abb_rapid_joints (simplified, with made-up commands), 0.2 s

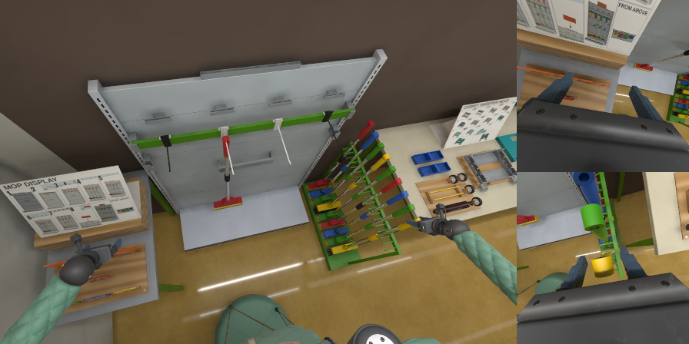R joints 67 117 -99 109 95 -33 -9, 380 -846 206, 42 -2 -91, -5 -100 0, 60. L joints 76 90 -89 128 60 -55 44, 623 501 291, 50 -2 -86, -5 -100 0, 102. Torso joints 858. Base. Camera 339 67 1355, 37 -20 -91, -28 -95 9
T_ROB_R: MoveAbsJ [66.7,116.9,-99.3,109.3,95.3,-33.2,-9.5], v10, fine, tool0;
T_ROB_R: g_MoveTo 59.8;
T_ROB_L: MoveAbsJ [75.6,89.8,-89.5,127.5,60.1,-55.5,44.3], v10, fine, tool0;
T_ROB_L: g_MoveTo 101.9;
Set_torso [858.3];
Set_base [0.0,0.0,0.0];

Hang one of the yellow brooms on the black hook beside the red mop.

T_ROB_R: MoveAbsJ [66.5,116.6,-99.5,109.2,94.9,-32.7,-9.1], v20, fine, tool0;
T_ROB_L: MoveAbsJ [75.6,90.0,-89.5,127.6,60.0,-55.3,44.3], v10, fine, tool0;
T_ROB_L: g_MoveTo 102.4;
Set_base [0.1,0.0,0.0];
